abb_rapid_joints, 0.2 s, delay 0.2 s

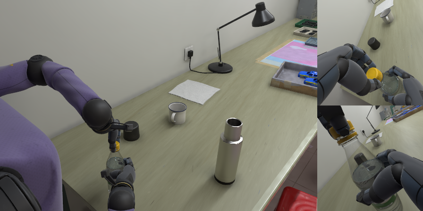R joints 14 35 -34 122 37 -31 72, 451 -68 108, 5 92 -38, 100 -6 0, 47, tips 16 6 106, 26 69 107, 7 69 107. L joints 107 -13 -95 86 74 -112 137, 451 -78 218, 0 0 -100, -73 -68 0, 23, tips 18 -19 106, 26 -58 106, 7 -58 106. Torso joints 271. Camera 38 -637 766, 64 57 -51, 67 -74 0
T_ROB_R: MoveAbsJ [14.3,35.5,-34.0,122.2,36.7,-30.8,72.2], vmax, fine, tool0;
T_ROB_R: g_MoveTo 47.4;
T_ROB_R: Set_thumb [16.5,6.3,106.3];
T_ROB_R: Set_index [26.3,69.3,107.3];
T_ROB_R: Set_middle [7.2,69.3,107.3];
T_ROB_L: MoveAbsJ [107.2,-12.9,-94.8,85.7,74.1,-112.4,136.9], vmax, fine, tool0;
T_ROB_L: g_MoveTo 23.4;
T_ROB_L: Set_thumb [17.8,-19.5,105.7];
T_ROB_L: Set_index [26.3,-58.5,106.4];
T_ROB_L: Set_middle [7.2,-58.4,106.4];
Set_torso [271.3];

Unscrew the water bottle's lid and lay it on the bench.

T_ROB_R: MoveAbsJ [14.1,35.3,-33.9,122.3,36.5,-31.1,72.4], vmax, fine, tool0;
T_ROB_R: g_MoveTo 32.4;
T_ROB_R: Set_thumb [16.8,37.2,102.3];
T_ROB_R: Set_index [26.3,40.4,96.8];
T_ROB_R: Set_middle [7.2,53.3,103.3];
T_ROB_L: MoveAbsJ [107.4,-11.9,-95.0,87.6,72.9,-110.7,134.0], vmax, fine, tool0;
T_ROB_L: g_MoveTo 48.5;
T_ROB_L: Set_thumb [17.5,-6.5,105.7];
T_ROB_L: Set_index [26.3,-72.2,106.6];
T_ROB_L: Set_middle [7.2,-71.7,106.6];
